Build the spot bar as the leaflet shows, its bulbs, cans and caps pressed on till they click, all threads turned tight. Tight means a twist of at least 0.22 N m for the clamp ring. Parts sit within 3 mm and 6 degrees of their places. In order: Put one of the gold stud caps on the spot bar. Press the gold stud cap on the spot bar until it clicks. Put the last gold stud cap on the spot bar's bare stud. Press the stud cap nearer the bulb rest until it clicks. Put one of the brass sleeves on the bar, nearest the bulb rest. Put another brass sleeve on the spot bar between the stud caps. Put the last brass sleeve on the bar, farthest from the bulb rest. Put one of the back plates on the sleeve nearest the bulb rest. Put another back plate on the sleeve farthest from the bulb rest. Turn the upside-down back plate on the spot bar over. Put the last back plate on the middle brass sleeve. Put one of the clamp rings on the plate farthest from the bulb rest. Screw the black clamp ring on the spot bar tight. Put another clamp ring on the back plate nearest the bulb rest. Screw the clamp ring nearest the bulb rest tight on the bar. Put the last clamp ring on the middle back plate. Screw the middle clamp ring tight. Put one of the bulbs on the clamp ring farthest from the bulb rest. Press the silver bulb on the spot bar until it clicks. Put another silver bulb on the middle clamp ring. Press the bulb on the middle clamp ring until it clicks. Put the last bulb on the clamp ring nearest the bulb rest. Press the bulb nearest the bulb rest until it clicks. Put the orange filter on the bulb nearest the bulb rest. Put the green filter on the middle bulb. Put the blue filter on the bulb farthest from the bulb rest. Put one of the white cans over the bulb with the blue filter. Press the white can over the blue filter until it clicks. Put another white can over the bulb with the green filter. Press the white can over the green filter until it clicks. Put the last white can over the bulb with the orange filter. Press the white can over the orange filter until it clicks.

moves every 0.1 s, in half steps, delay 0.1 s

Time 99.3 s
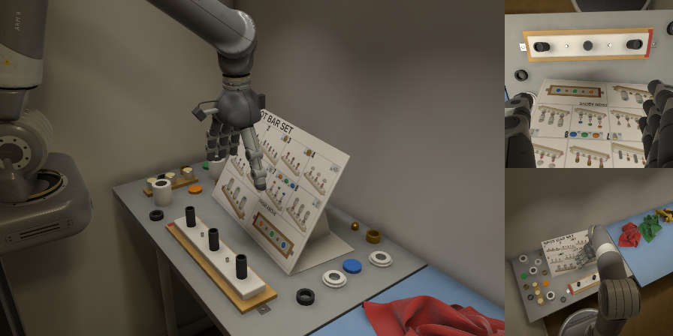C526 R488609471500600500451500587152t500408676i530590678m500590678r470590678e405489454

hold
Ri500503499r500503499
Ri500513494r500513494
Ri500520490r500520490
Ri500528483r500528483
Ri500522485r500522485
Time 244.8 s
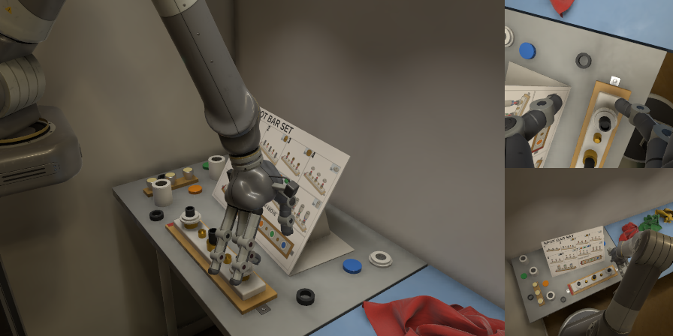C526 R505631429520598499429514431075t500450676i530625657m500548678r470625657e440478432

R533500492503526524500
R526500495503520518500
R515500496501514512500
R509502495502508506500
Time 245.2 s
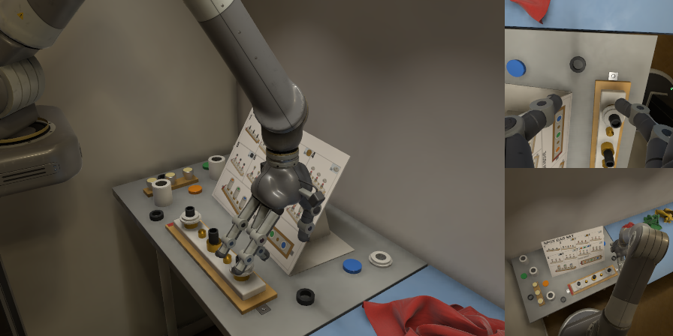C526 R511631428502600500416501447075t500450676i530625657m500548678r470625657e448484434

R505500496501502502500
hold
hold
hold
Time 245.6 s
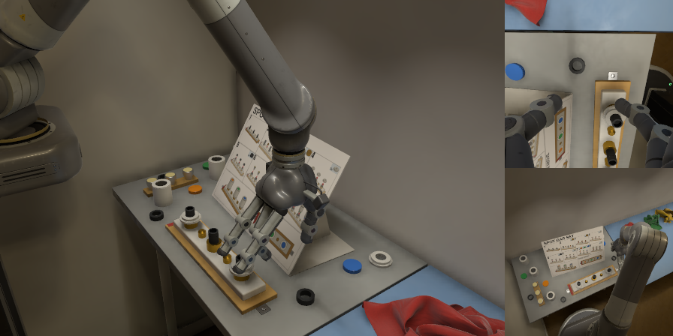C526 R512631427500600500414500448075t500450676i530625657m500548678r470625657e450486434

Rt500496501m500504501
Rt500484504m500516503
Rt500472503m500530502
Rt500463499m500535499
Rt500473498m500527497
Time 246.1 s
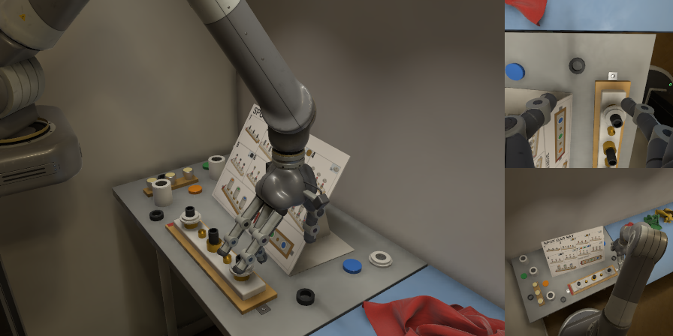C526 R512631427500600500414500448104t500436679i530625657m500564681r470625657e450486434

Rt500485497
Rt500492497
Rt500496498
Rt500498499m500499500
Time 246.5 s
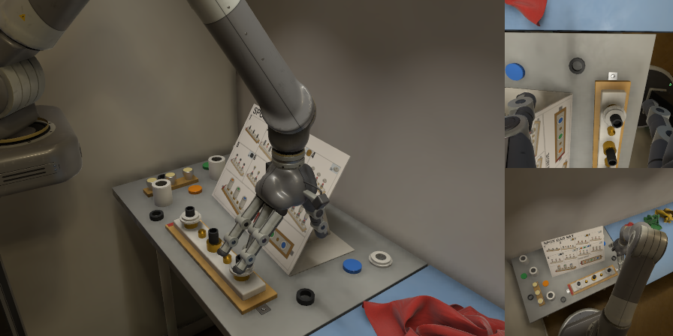C526 R512631427500600500414500448152t500411677i530625657m500590678r470625657e450486434

R506500498t500508500m500490500
R517500495t500512500m500489500
R535500490t500511499m500490499
R554500484499498502500t500509499m500490499
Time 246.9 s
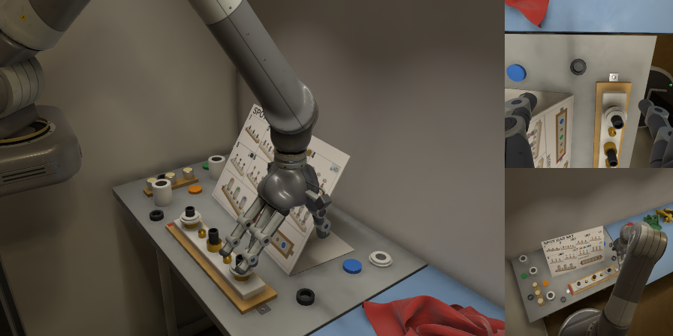C526 R514631427500600500415500448143t500415677i530625657m500581679r470625657e451486434

R572500481499496502500t500507499m500490499
R585502484499496502500t500506500m500489500
R589506491497496503500t500506500m500489500
R586512502497496503500t500507500m500495500e545568504
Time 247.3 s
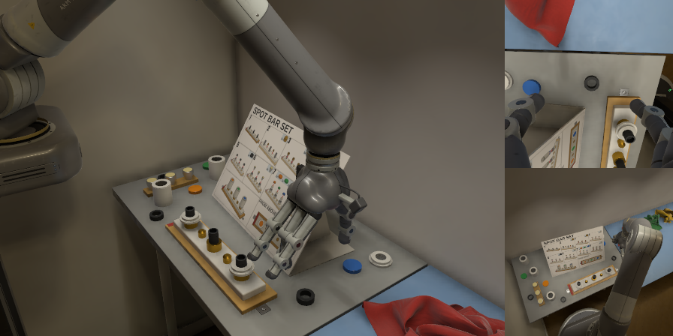C526 R528632423498600499416498446121t500425676i530625657m500569678r470625657e458495433

R576522519498496501500t500508500m500495500
R568530532498496501500t500508500
R558536550496496501500t500498500i500499501m500496500r500499501
R550542565496496501500t500497500i500500499m500499500r500500499
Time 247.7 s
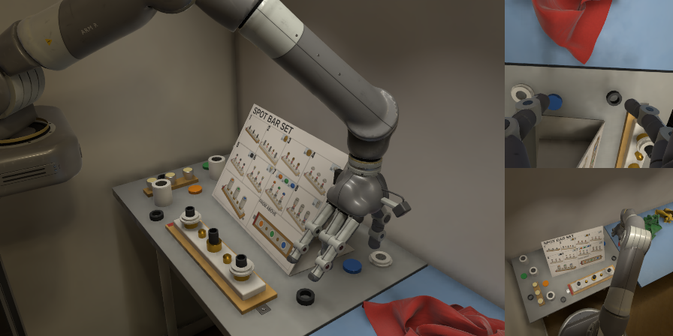C526 R546636426495600497418494444106t500433676i530625657m500562678r470625657e468511436

R541544569498496501500t500503500i500500499r500500499
R532544566498496501500i500501499r500501499
R521538552t500504500i500501500m500496500r500500501
R514532540500498500500m500500501r500500501
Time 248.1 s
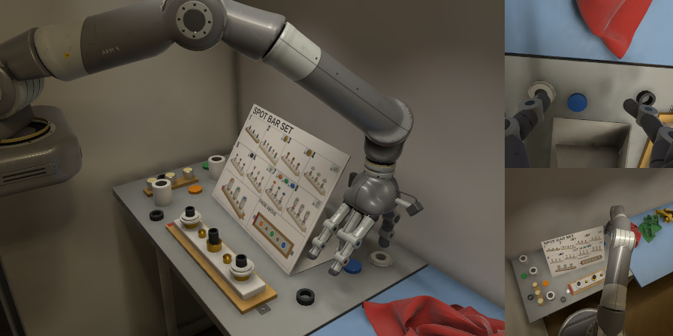C526 R555646440493600495419491442104t500434676i530624657m500560678r470624656e474527445

R508522521t500502500m500498500
R505516509m500502500
R502508501i500501499
hold
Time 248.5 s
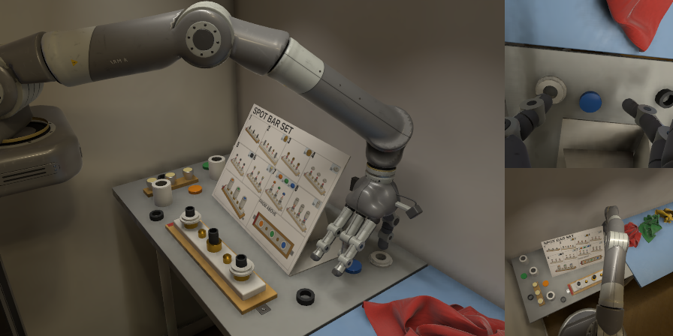C526 R558651446493600495420491441100t500436676i530624658m500559678r470625657e476534449

hold
R500504500
R500512500
R500522500
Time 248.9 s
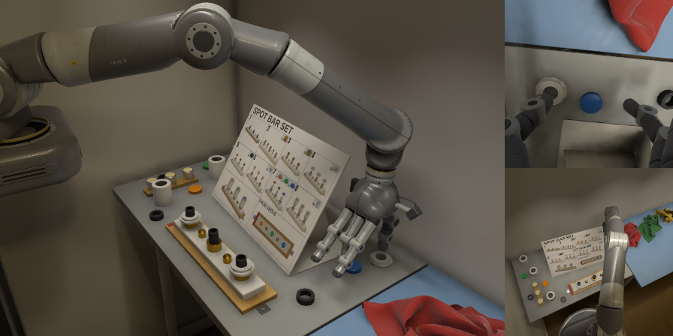C526 R558652446493600495420491441101t500436676i530624658m500560678r470624657e476535449

R500528500
R498526501
R500516500
R502506499
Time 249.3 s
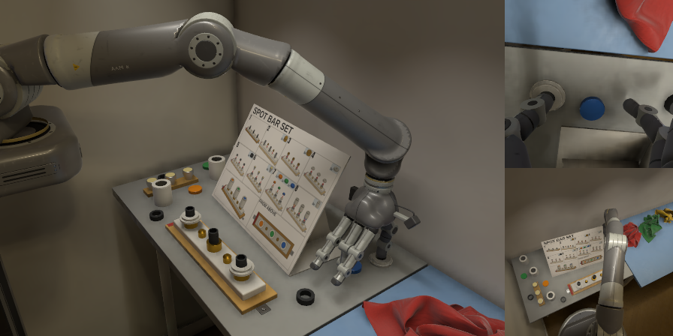C526 R557657446493600495420491441101t500436676i530624658m500560678r470624657e477539449

R499502498
R496502495
R493500490
R490498480
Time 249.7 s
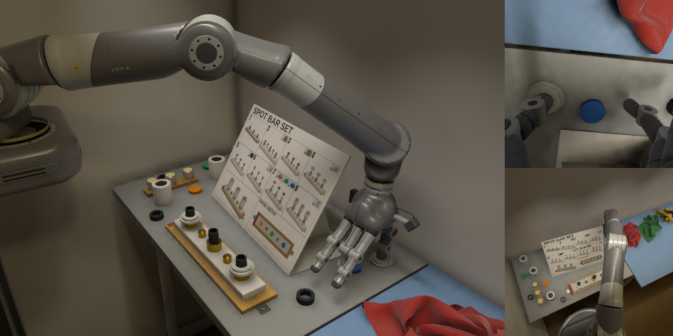C526 R557658446493600495420491441101t500437676i530624658m500560678r470624657e477540448

R485498471e497480474
R483500463e497480474
R480500458e496478478
R481500464e496482480
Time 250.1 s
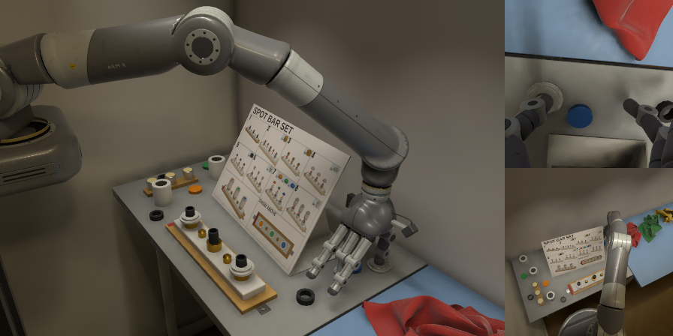C526 R554658440493600495420491441101t500437676i530624658m500560678r470624657e476536444

R484498467e496484480
R487500477
R494500485
hold
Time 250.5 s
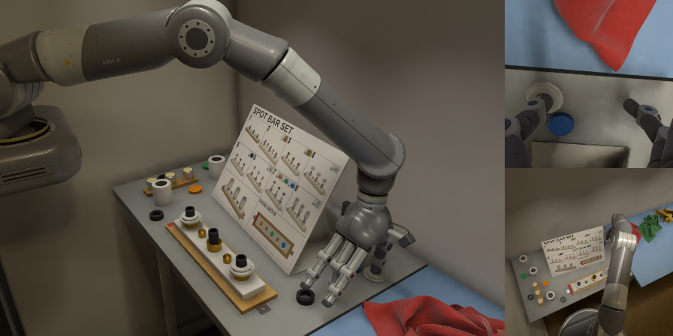C526 R551658433493600495420492441101t500437676i530624658m500560678r470624657e475532440

R499500498
hold
hold
R500492500
R500486500500502500500t500504500i500501499m500496500
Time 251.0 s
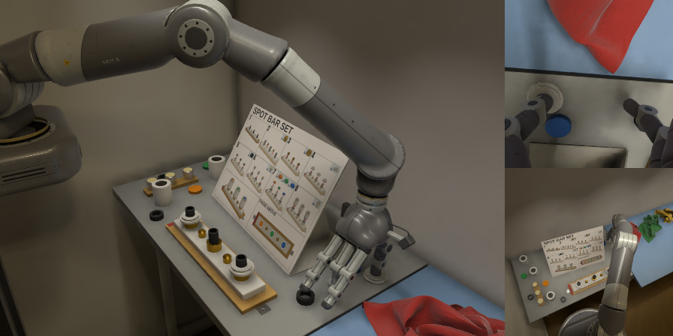C526 R550658432493600495420491441101t500437676i530624658m500560678r470624657e475532440

R500476500t500512500m500488500
R501474502
R506478505500502500500t500509500m500488497
R509488508499504498500t500505500m500488490
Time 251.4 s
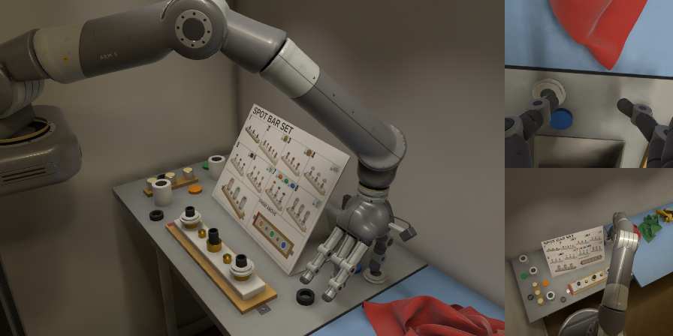C526 R551653432493600495419492442081t500446676i530623659m500550678r470624657e474528440

R516496512501508498500t500504500m500490489
R521498515503510497500t500509492
R524500518503512497500t500511487m500497494
R527500521503512495500t500509492m500498498
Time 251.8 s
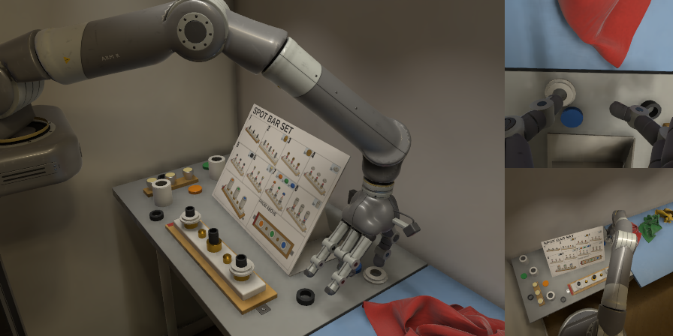C526 R555652435495600497415494447062t500454673i530623659m500538667r470624657e475529441

R528504523503512495500t500502503i500499500m500494496r500498502
R527508521503512495500t500499500i500502498m500500499r500500499
R521514517503510495500t500502495m500501500
R518518513503508495500t500501497i500504497m500499499r500500499
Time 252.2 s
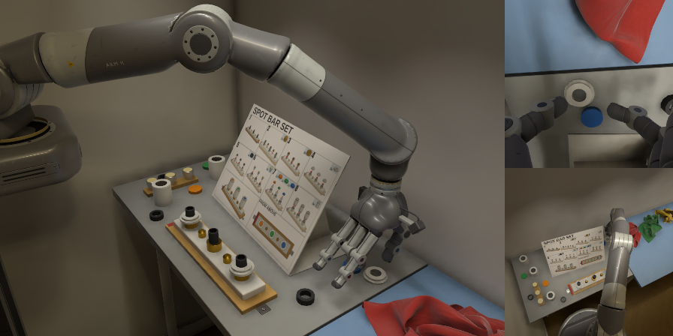C526 R561654440498600499411498455053t500459669i530620661m500535664r470622659e476535443

R513514509501506496500t500499498i500504496m500502500r500504497
R508510506499504498500t500500498m500501500
Rt500500497r500503497
Rr500504496
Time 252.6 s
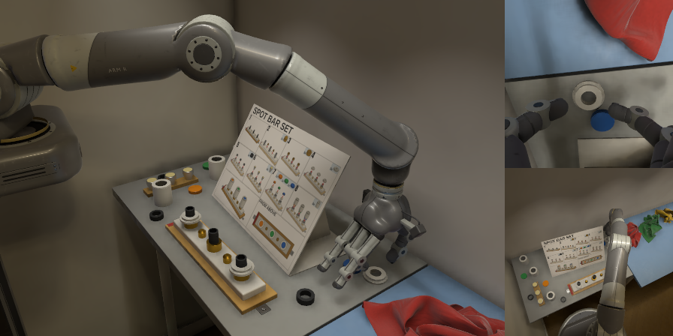C526 R563656441500600500409499459053t500461664i530624658m500536664r470622660e477539444

Rt500500498r500504496
Rr500503497
Rr500503497
R500506500
R500516500r500503497
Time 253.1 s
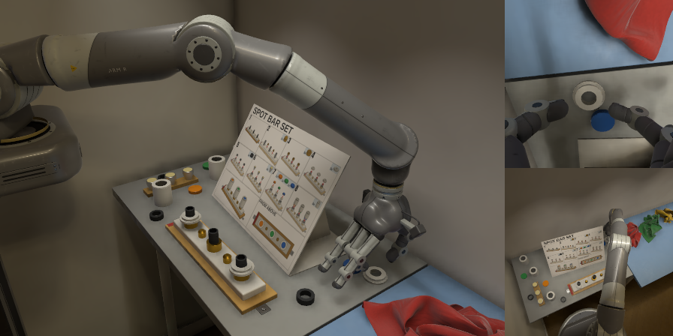C526 R563656441500600500409500459052t500461661i530624657m500536664r470619662e477539444

R500528500r500503497
R500534500r500503497
R498530501r500503497
R500520500
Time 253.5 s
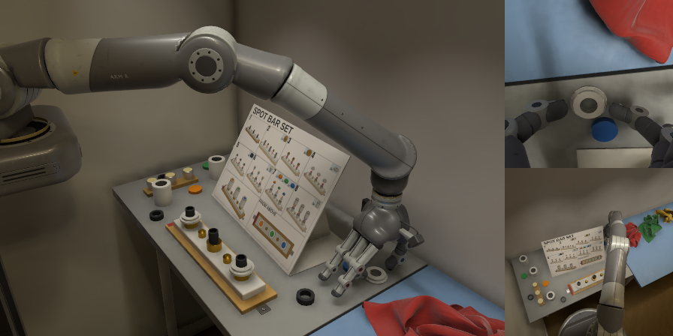C526 R563663441499600500409499459053t500461661i530624657m500536664r470617664e477544444

R500508500
Rr500506495
Rr500506495
Rt500504497m500496496r500509492
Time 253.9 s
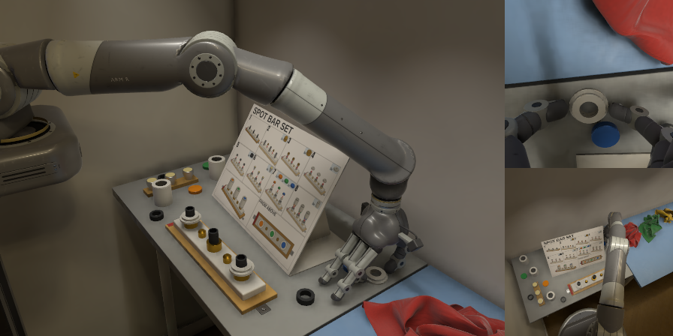C526 R563664441500600500409500459053t500461661i530624657m500536664r470617664e478546444

Rt500508498m500496499
Rt500502499i500499501r500505495
Rt500503499i500495505m500496499r500501499
Rt500503499i500501500m500498498r500505496
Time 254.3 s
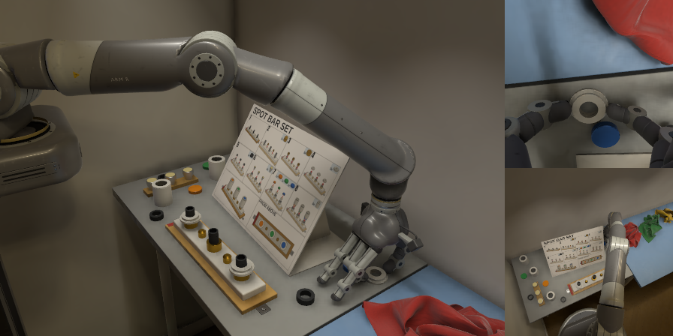C526 R563664441500600500409500459044t500465659i530624657m500533662r470619662e478546444

Rt500502499i500501499
Rt500498501m500496498
Rt500499500i500499500m500492497r500502498
R500500500t500502499i500496503m500490496r500496503
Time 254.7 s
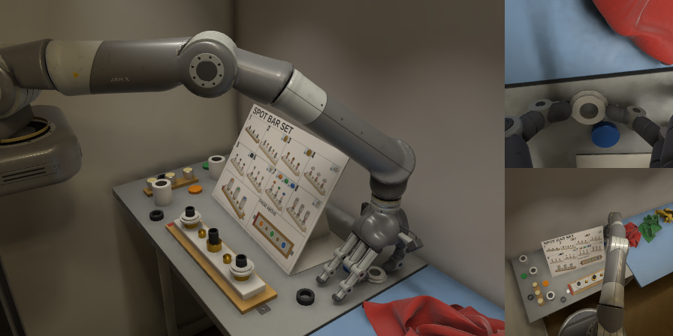C526 R563664441500600500409500459042t500465659i530621660m500530660r470622659e478546444

Rt500504498i500494505r500492506
Rt500505498i500494505m500492498r500492506
Ri500495503r500495504
Rt500505497i500495503r500497502
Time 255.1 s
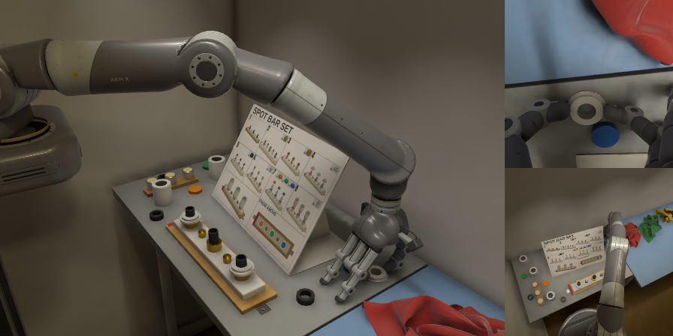C526 R563664441500600500409499459041t500464659i530613667m500528660r470612668e478546444

Rt500506497i500496503r500497502
Ri500492505
R502500501
R502490501i500497502
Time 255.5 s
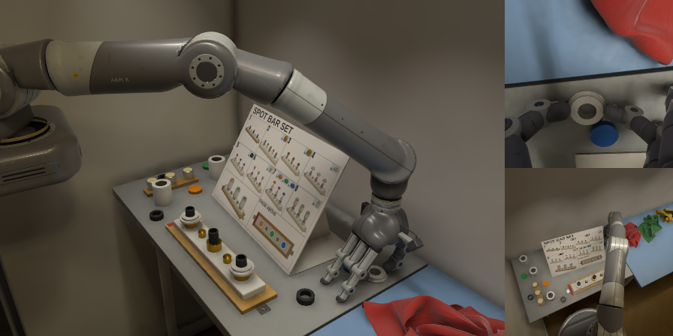C526 R563664441499600499409498459041t500465659i530609670m500529661r470609669e478547445

R502474501t500505497i500495503
R499448498
R492422494e488424487
R472408483502496499500
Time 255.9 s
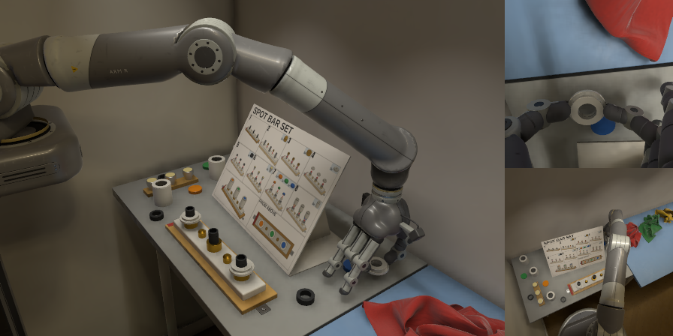C526 R563656441500600499409500459041t500465658i530604673m500529661r470605672e477541445

R449412473502492499500i500498501
R426430461500488500500
R409452453501486502500
R398474448501486502500i500498501
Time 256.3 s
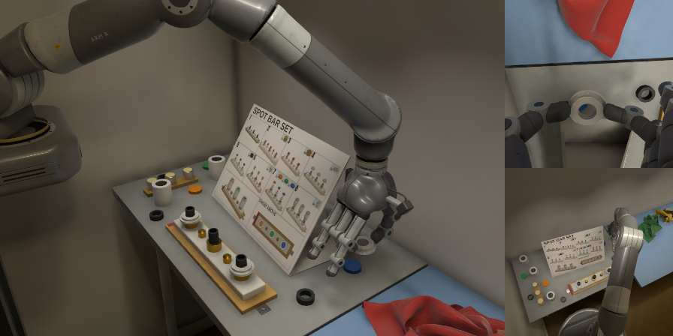C526 R550639434501600500412501452041t500465658i530602673m500529661r470605672e470515440

R389490449499484502500e451426462
R386498460499482502500
R388500472501482504500
R392500488501484504500
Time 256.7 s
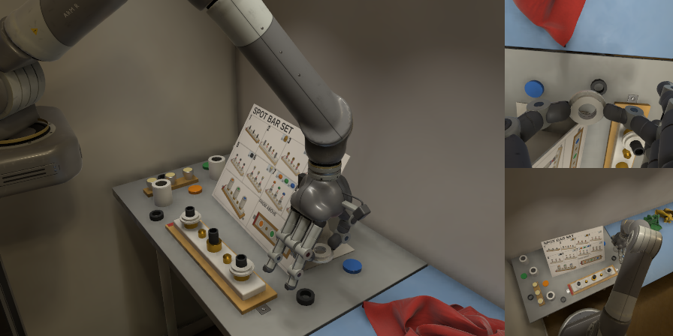C526 R526637425501600500419501441041t500465658i530601674m500529661r470605672e459497432

R399502502501484502500
R404500520499484502500
R406500536499484502500e467462509
R411500553501482502500
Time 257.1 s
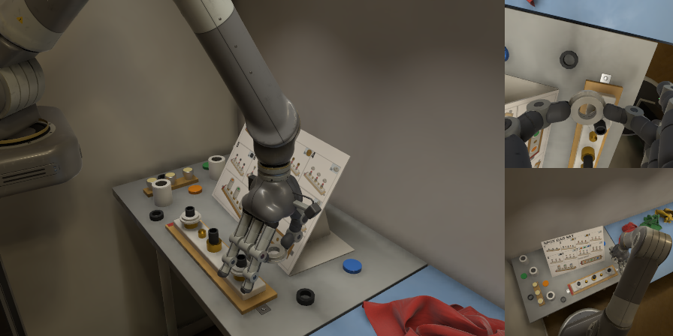C526 R503637427501600500427500432041t500465658i530601674m500529661r470605672e449486431

R417500566501482502500
R419500580501484502500
R422500589501484502500
R431504587500484500500
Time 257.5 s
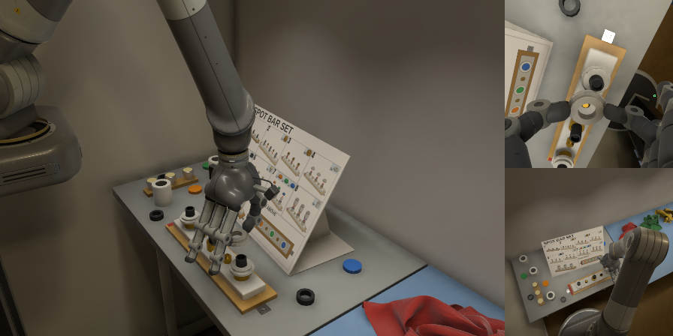C526 R485637443500600500437500422041t500465658i530601674m500529661r470605672e443479438

R442510579500486500500
R457514560501490502500
R476518538501492502500
R489514518
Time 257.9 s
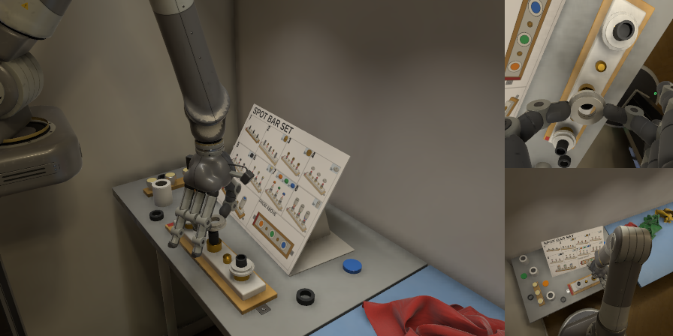C526 R473639458501600500445500417041t500465658i530601674m500529661r470605672e441476450

R495506506
hold
hold
hold
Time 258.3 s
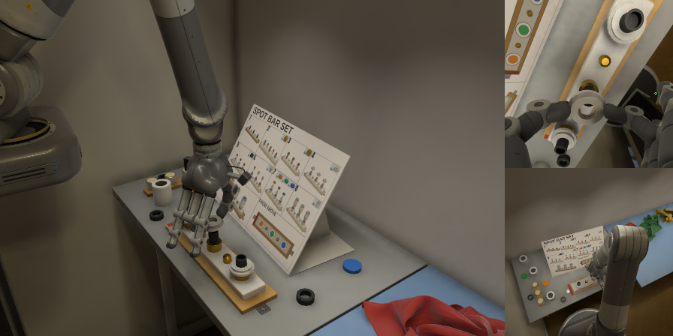C526 R472641460500600500446500416041t500465658i530601674m500529661r470605672e442478452

R501502498497500503500e506504498
R503504495494500508500e510508505
R505508494
R503510497499500502500
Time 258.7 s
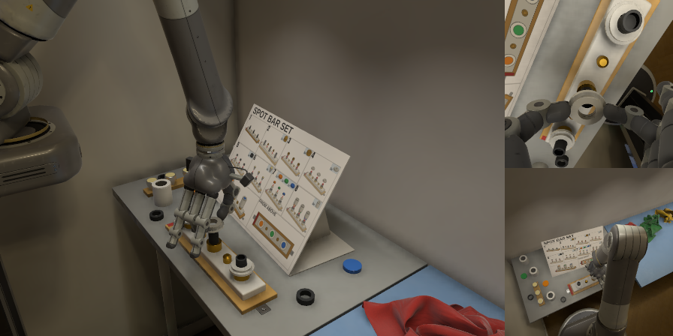C526 R473641459497600498446496416041t500465658i530601674m500529661r470605672e443478452

R499510498
R498508501
R501506502
R500506500
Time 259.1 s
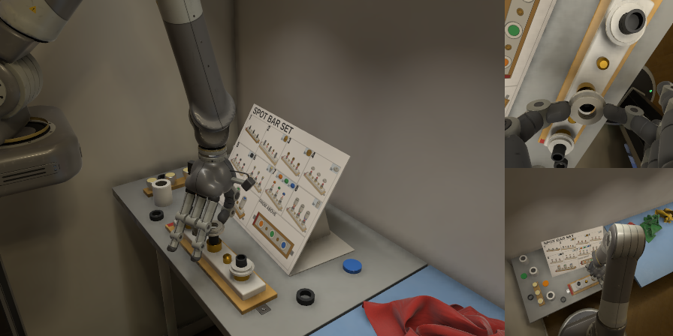C526 R473643459496600497446496416041t500465658i530601674m500529661r470605672e445480453

hold
R500504500
R500506500
R500508500
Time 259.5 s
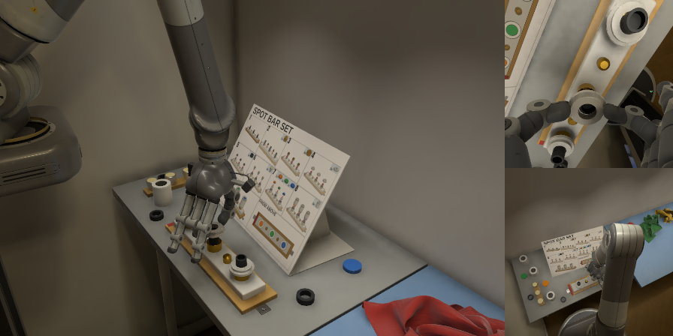C526 R473645459496600497446496416041t500465658i530601674m500529661r470605672e446481454

R500508500
R500510500
R500510500
R500510500
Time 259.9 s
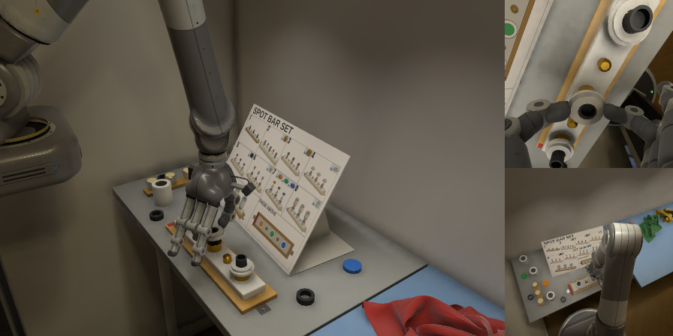C526 R473647459496600497446496416041t500465658i530601674m500529661r470605672e448483454

R500510500
R500512500
R500512500
R500510500
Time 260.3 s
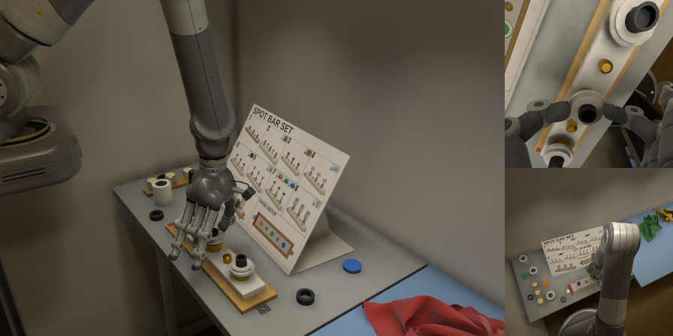C526 R473649459496600497446496416041t500465658i530601674m500529661r470605672e450485455

R500510500
R500510500
R500506500
hold
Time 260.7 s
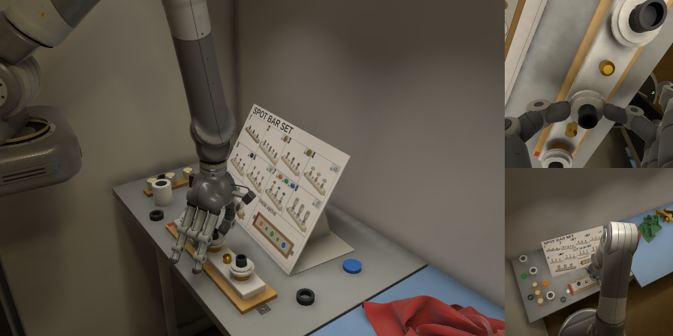C526 R473652459496600497446496416041t500465658i530601674m500529661r470605672e451487455

hold
Rt500503499i500499500m500495498r500501499
Rt500501500i500499500m500499500r500501500
Rt500499502i500501500m500501500
Rt500497504i500501500m500503500r500502499
Rt500496507m500505500
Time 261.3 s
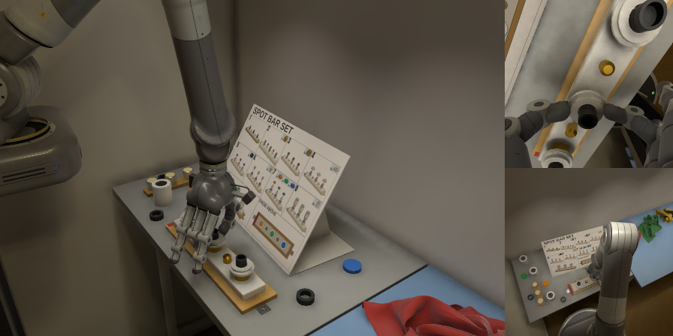C526 R473652459496600497446496416042t500464659i530601674m500529661r470605672e451487455

Rt500494510i500505497m500510507r500505497
Rt500497506i500512492r500511492
Rt500499501i500513491r500509494
Rt500500498i500513491
